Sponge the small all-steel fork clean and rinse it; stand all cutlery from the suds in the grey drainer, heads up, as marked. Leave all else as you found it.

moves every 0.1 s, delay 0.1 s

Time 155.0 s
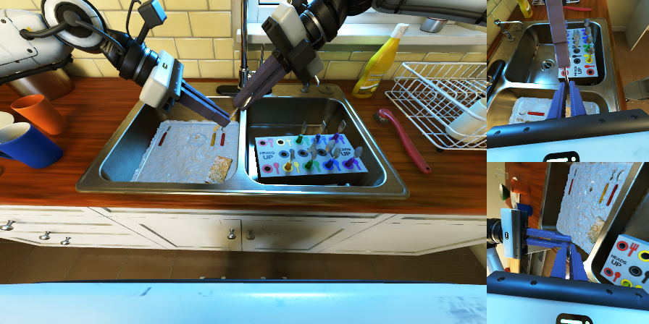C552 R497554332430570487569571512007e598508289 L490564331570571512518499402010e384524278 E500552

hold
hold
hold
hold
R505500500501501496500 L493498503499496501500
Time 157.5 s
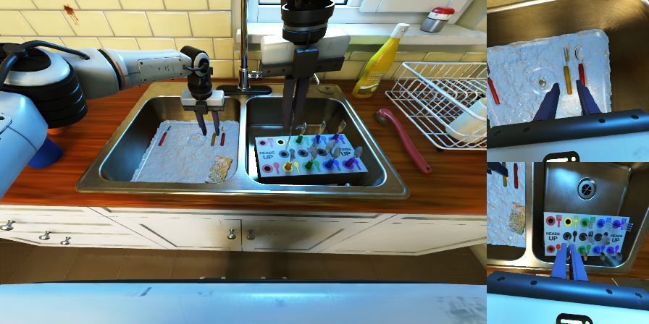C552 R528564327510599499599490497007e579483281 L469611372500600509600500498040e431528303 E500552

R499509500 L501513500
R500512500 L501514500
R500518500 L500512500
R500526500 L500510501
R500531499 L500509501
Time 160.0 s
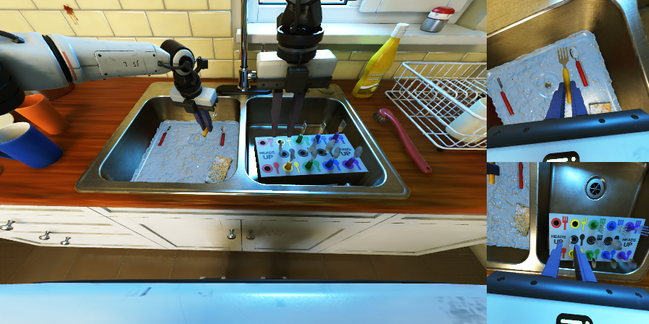C552 R523568328498600498600501496026e585489284 L467598368512596526593498464012e408517294 E500552

R486479506496502521500 L518464470511528489500e456496473
R485479507496502521500 L522468466510527487500e461504474
R485478507497501521500 L525470463509528487500
R485477507497501521500 L526470462509528487500
R485477507496502521500 L526470461509528486500
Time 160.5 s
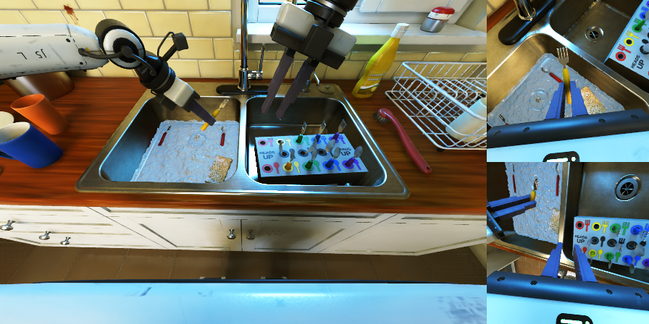C552 R515555331460591491591540493026e596497284 L477579351547583531561494421012e387518280 E500552

R486477506496502521500 L526470461509528486500
R486476506496501520500 L525470461509527486500
R484485505497501516500 L520475467507522489500
R480505500498501509500e500508504 L510488484503512494500
R477519497 L503498496
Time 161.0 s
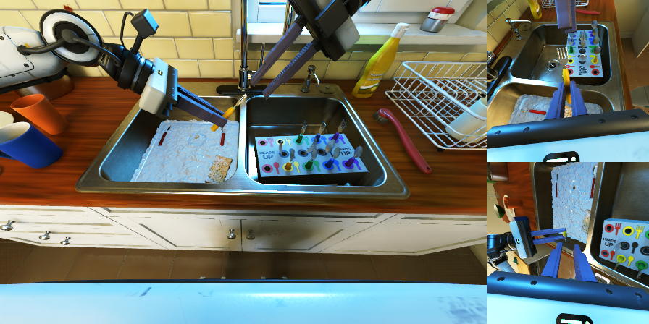C552 R506545334431571487572568487026e601505286 L489563331575565515519501402012e380526275 E500552

R477524496
R482520496
R491509498
R498502499
hold
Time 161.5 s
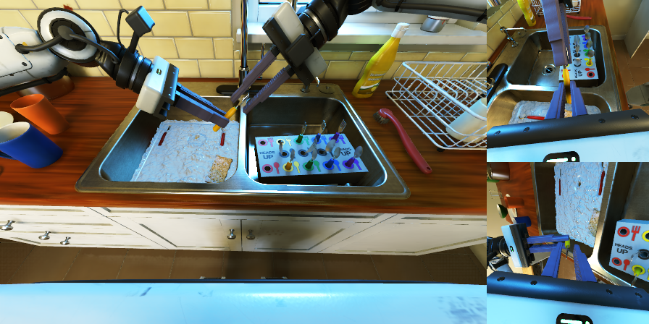C552 R497554332430570487572569487026e598507288 L490563331575564513518500402012e380526275 E500552

hold
hold
hold
hold
R500500500500500500474
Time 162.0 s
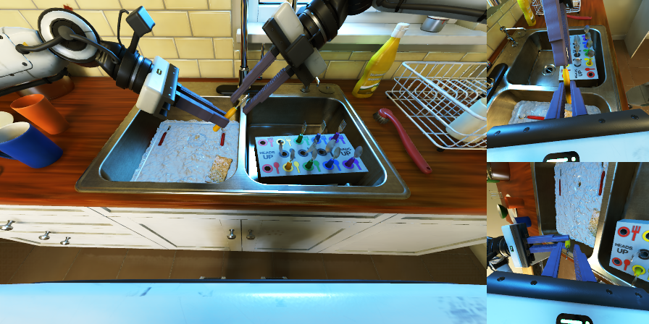C552 R497554332430570487572569486026e598507288 L490564331575564513518500402012e380526275 E500552

hold
hold
hold
hold
hold
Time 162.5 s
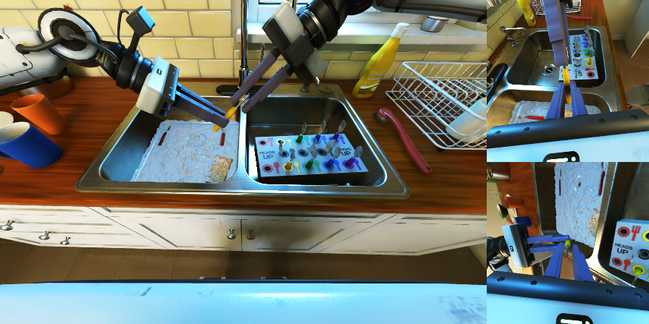C552 R497554332430570487571569486002e598507288 L490564331575564513518500402012e381526275 E500552

hold
hold
hold
hold
hold
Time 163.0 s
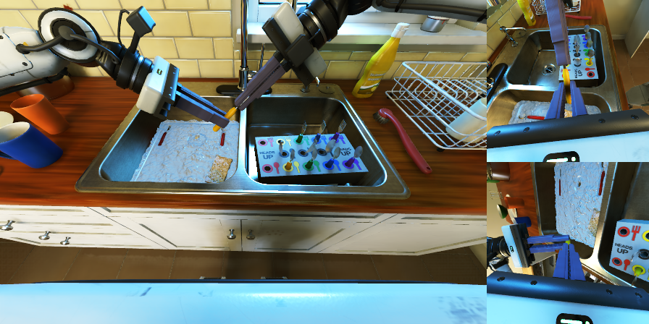C552 R497554332430570487572568486002e598507288 L490564331575564513518500402012e381526275 E500552

hold
hold
hold
hold
L500500500500500500528
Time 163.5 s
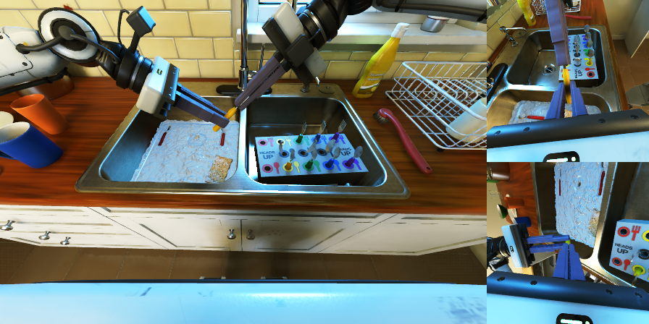C552 R497554332430570487572568486002e598507288 L490564331575564513518500402012e381526275 E500552

hold
hold
hold
hold
hold
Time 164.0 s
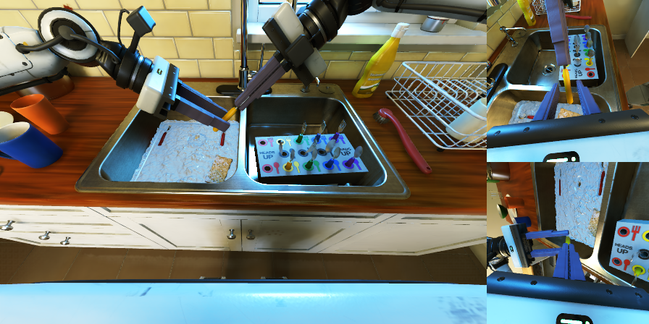C552 R497554332430570487572569487002e598507288 L490564331575565513518500402040e381526275 E500552

R502500501501500498500 L497499501499498500500
R510501503502499492500 L485497506496493502500
R518503504503499487500 L476498513493487505500
R522503504503499485500 L481512522489481508500e506485504
R523503504503499484500 L492527530486476510500e517482516
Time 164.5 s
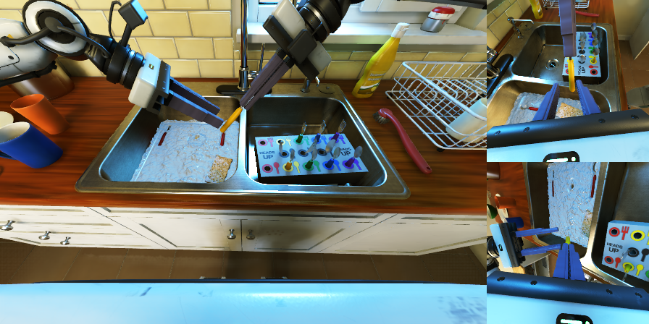C552 R503555334441580489580559490002e595502288 L483563335570569519532493406040e381522274 E500552

R523503505503499484500 L496534533485473511500e525483523
R522503505503499484500 L495535533486472511500e530485525
R522502505504499484500 L495534532486473511500e534487526
R523502505504499484500 L495534531486473511500e540491528
R523501505503499484500 L495534530485472511500e544495527
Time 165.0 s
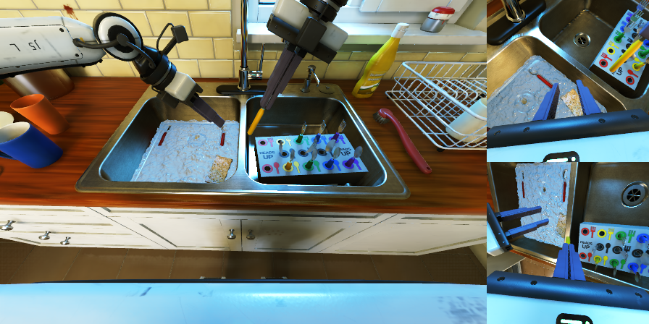C552 R516556336468594494595532494002e589494286 L480582353542587524576481438040e398515288 E500552

R522502504503499484500 L495534530485472511500e549500526
R522503504503499484500 L495534530486473511500
R521506504503499485500 L497536527487475510500
R516516504502499489500 L499541522490480508500
R509523502501500494500e497501502 L501541516493486506500
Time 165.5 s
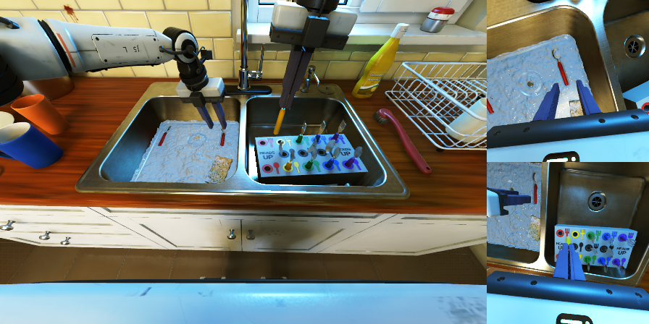C552 R527559339496600499600504497002e582490286 L477602369514598512598487488040e427523302 E500552

R503516500501500498500 L501526508497493503500
R500504500 L501508502500498501500
L500500500
hold
hold
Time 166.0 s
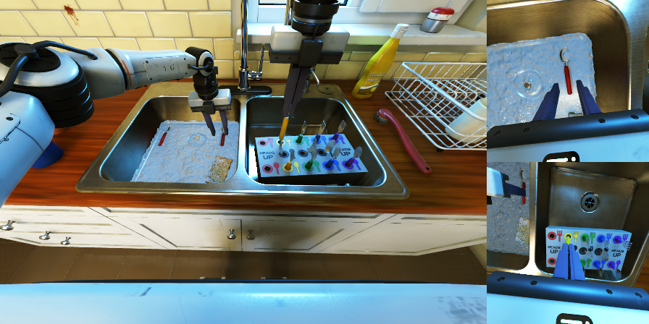C552 R529564339500600500600500497002e582490286 L478611372509599509600491498040e434528303 E500552

R500501500 L500501500500500500483
R501503500 L501507501
R502507501 L502514501
R501511501 L502516501
R500515500 L502514501
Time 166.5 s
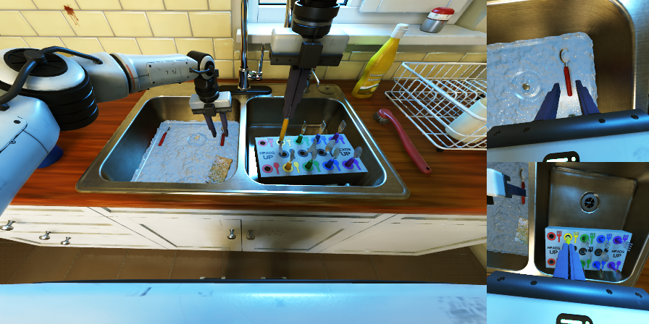C552 R530567339499600500600501497002e583491286 L478615372509599508600491498023e435531303 E500552

R500522500 L502512501
R500527500 L501511501
R500525500 L501510501
R500519500 L501509501
R500510500
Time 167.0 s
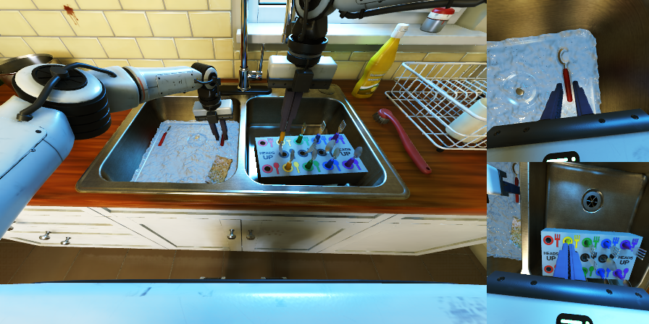C552 R529580339500600500600500497002e584496289 L479622373509599508600491498023e437535303 E500552

L500501500
hold
R500500500
R500500500500500500524e497497499 L500500500500500500477
hold
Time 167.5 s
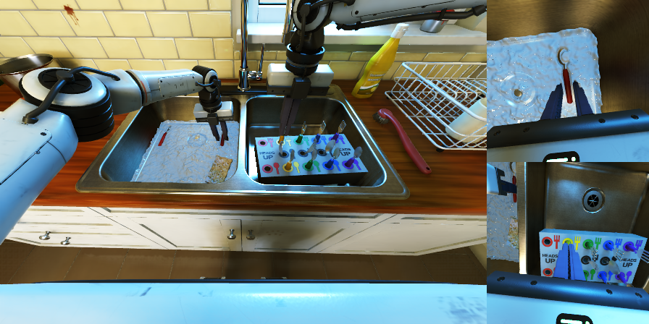C552 R529581339499600500600501497002e583496289 L479622373509599509600491498023e437535303 E500552

hold
hold
hold
hold
R500497500 L500497500500501500500
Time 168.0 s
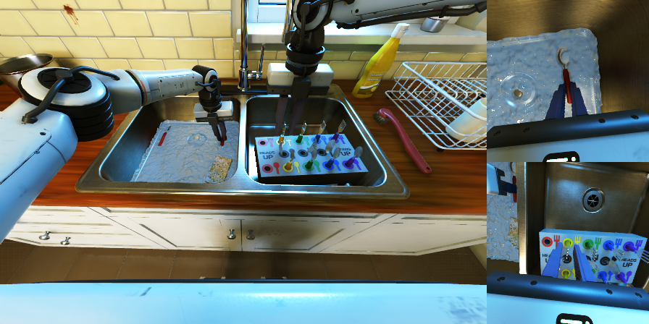C552 R529580339499600500600501497026e583496289 L479622373509599509600491498012e437535303 E500552

R500483500 L498482499501503499500
R500468500 L495465497504506499500
R496463499500498504500 L492454495509515498500
R491467498500495508500 L491452493513524496500
R487475498501492513500 L495453487514528494500
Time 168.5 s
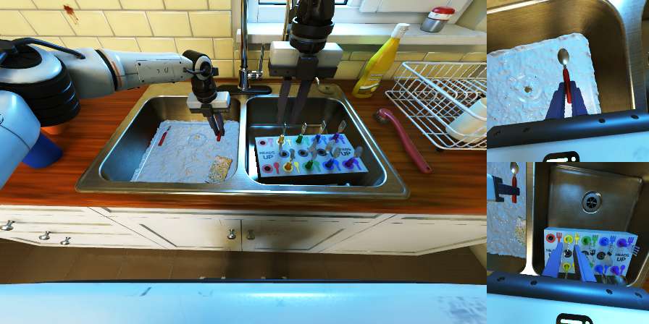C552 R528567339495600500600505499026e586492286 L476606371513598517597490479012e420521300 E500552

R483480497501490517500e520505494 L501456480513529492500
R483482496501490518500e520508496 L508461473512529489500
R482482497501490519500e520512498 L513467467511528487500
R482483497500489519500e518514499 L515469463510528487500
R483482496501490518500 L517470461509528487500
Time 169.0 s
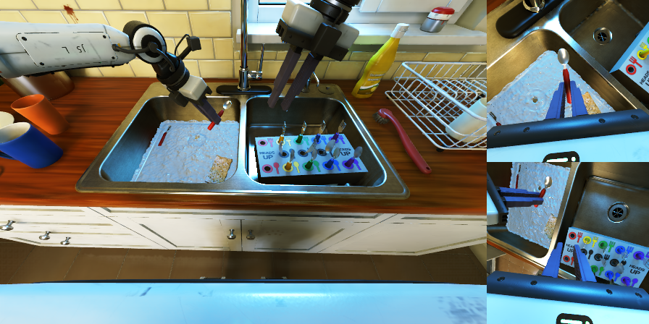C552 R519556337463593498591536518026e596498284 L479583357543586527570487429012e394518286 E500552

R483481496501490518500 L517471460509528486500
R483481496501490519500 L516470460509527486500
R483481496501490519500 L516470460509527486500
R484484495501490517500 L514472462508526488500e488514490
R481499495500494510500 L508483476505517492500e495506495
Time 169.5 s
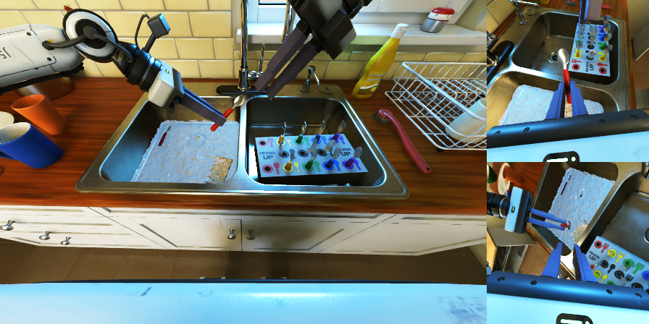C552 R509545335434575490568564536026e602507286 L488566335573568511522492403012e382527277 E500552

R478516496 Le499503499
R476523496500500501500 L501500500
R478522496
R487514497
hold
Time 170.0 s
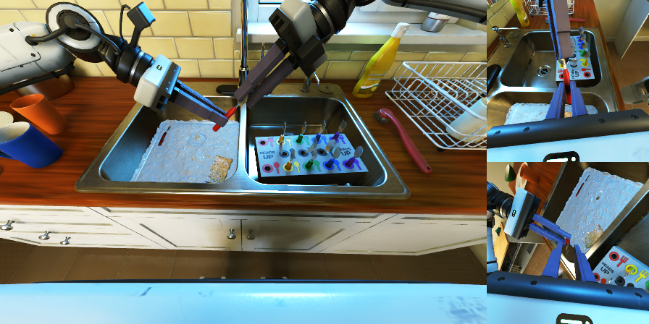C552 R498553332430571487562568538026e599511289 L490563331577564505512494401012e382527277 E500552

hold
hold
hold
hold
hold
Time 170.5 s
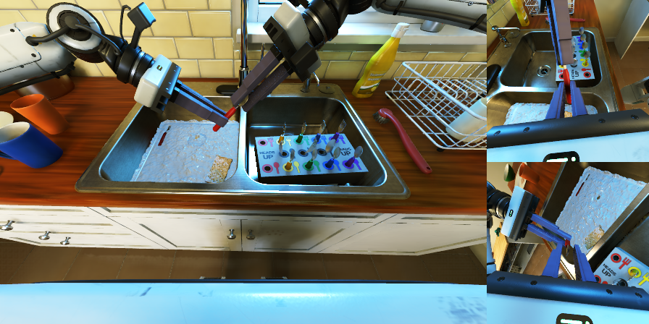C552 R498554332430571487562568538026e599511289 L490563331577564505512494401012e382527277 E500552

R500500500500500500474
hold
hold
hold
hold
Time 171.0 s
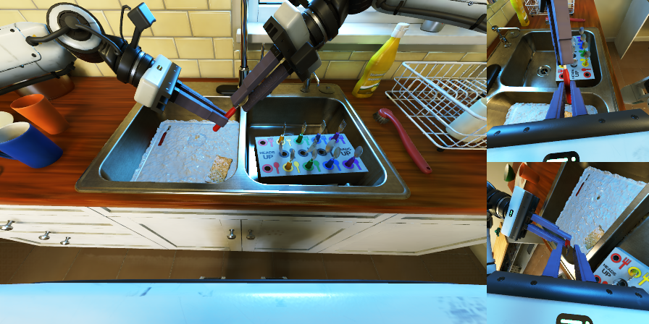C552 R498554332430571487562568538006e599511289 L490563331577564505512494401012e382527277 E500552

hold
hold
hold
hold
hold
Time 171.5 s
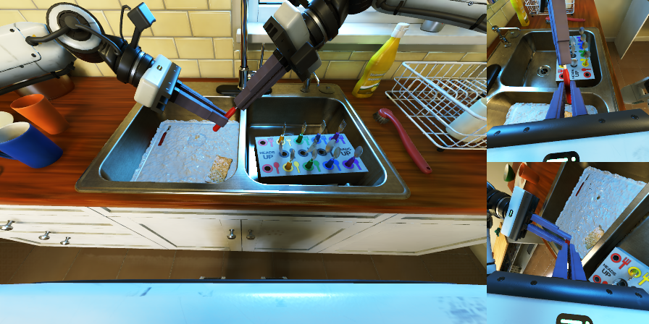C552 R498554332430571488563568538004e599511289 L489563331577564505512494401012e382527277 E500552

hold
hold
hold
hold
hold
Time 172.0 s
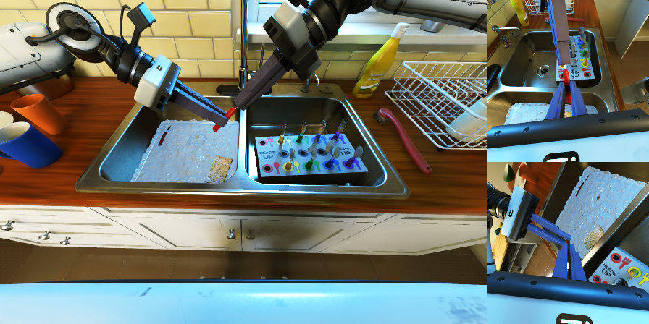C552 R498554332430571488563568538004e599511289 L489563331577564505512494401012e382527277 E500552

L500500500500500500528
hold
hold
hold
hold
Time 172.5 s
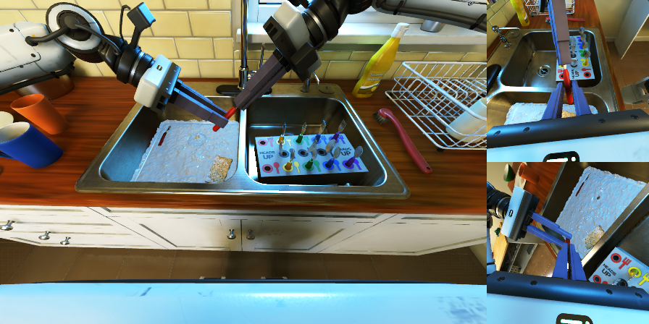C552 R497554332430571487562568538004e599511289 L489563331577564505512494401040e382527277 E500552

hold
R501500500500500499500 L497499500499499500500
R505501496499503494500e499486495 L480495505498495503500
R509502491499507488500 L462494511497490506500
R510502488500508486500 L456507519495483510500
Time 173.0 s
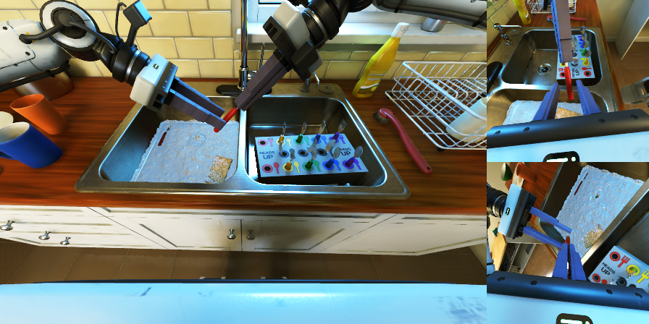C552 R499554331434575489568565535004e599506287 L483562333574566508518492402040e379525273 E500552

R511503489499508486500 L458523526493477514500
R512503490499507486500 L460530530492474516500
R512502489499507486500 L460531530492473516500
R512502489499508485500 L459530529492473516500e510487509
R512502489499508486500 L458530528492473516500e514487513
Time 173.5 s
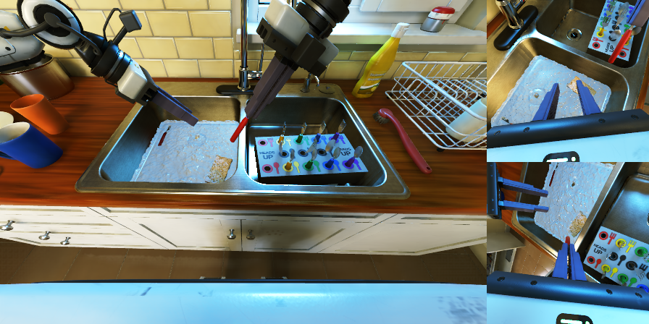C552 R505555325456590497587544522004e595494282 L460575347546585525561490422040e381520274 E500552

R512502489499508486500 L458529528493474516500e517490516
R512501489499508486500 L458529527493474516500e521493520
R512501488499507486500 L459529526492474516500e526495523
R512502488499507486500 L459529525492474516500
R512503488499508486500 L459529525493474516500
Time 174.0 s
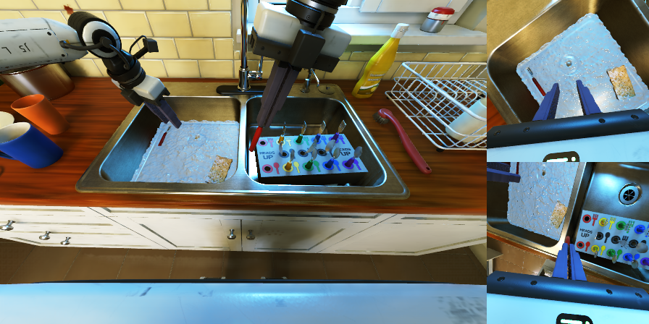C552 R512557318482598500598518508004e587484278 L436591362505597524593504462040e394517286 E500552

R512505489499508486500e481485494 L460530524493474515500
R508515492499505490500e485492498 L465535519494480512500
R504523495499502495500e492500503 L474538514496487509500
R502517498500501498500 L485526508499493505500
L497509503500498502500
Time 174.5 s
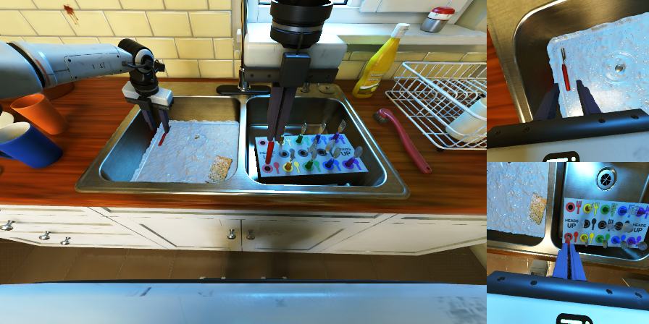C552 R517564314500600500600500497004e581480278 L418609373477597509597523497040e411527297 E500552

hold
L501501499
hold
hold
hold
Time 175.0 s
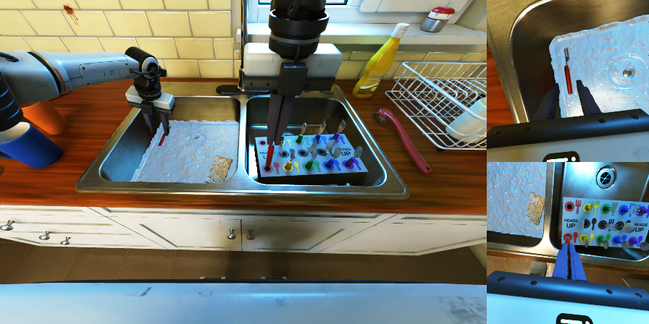C552 R517564314500600500600500497004e581480278 L417610373476597509597524498040e411527297 E500552

hold
hold
R500503499 L499507501500500500483
R499507498 L498514501
R499511499 L498516501
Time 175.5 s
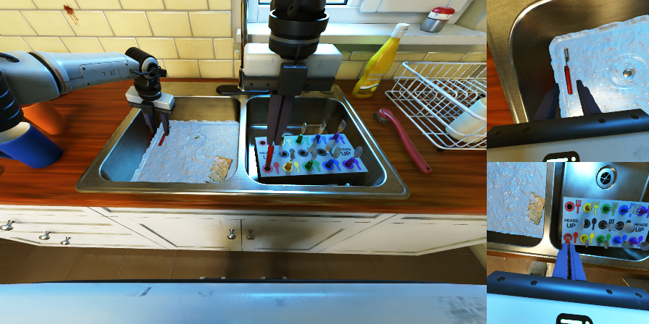C552 R517565314500600500600500497004e581481278 L417612373476597509597524498040e411529298 E500552

R500515500 L498514502
R501523500 L498511501
R500528500 L498510501
R499525499e497506507 L497509501
R500519500e497504504 L497509501
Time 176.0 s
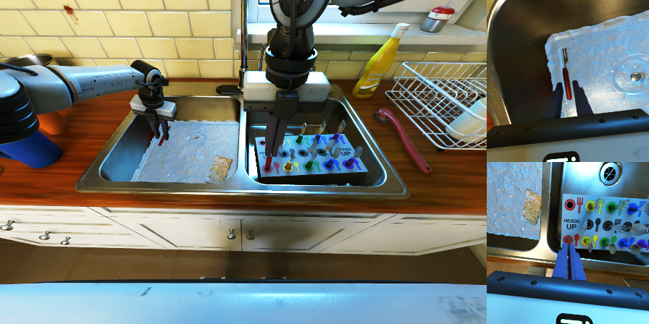C552 R517577313500600500600500497004e580484282 L416619374476597509597524498023e412533298 E500552

R500510500e499502502
Re500501501
R500500500
hold
R500500500500500500522 L500500500500500500477
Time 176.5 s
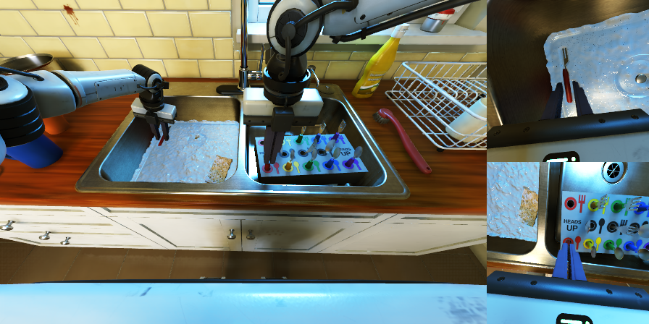C552 R517580313500600500600500497004e579485283 L415621374476597509597524498023e413534298 E500552

hold
hold
hold
hold
hold
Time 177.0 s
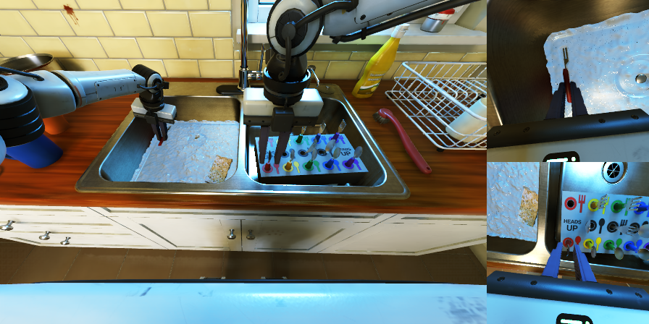C552 R517580313500600500600500497026e579485283 L415621374476597509597524498012e413534298 E500552

R500498500 L501497500
R500487500 L505482499502502500500
R500475500 L508466497504506499500
R500470500500500501500e504491491 L511456496508515498500
R499471501499500502500e504492491 L514454496512523496500
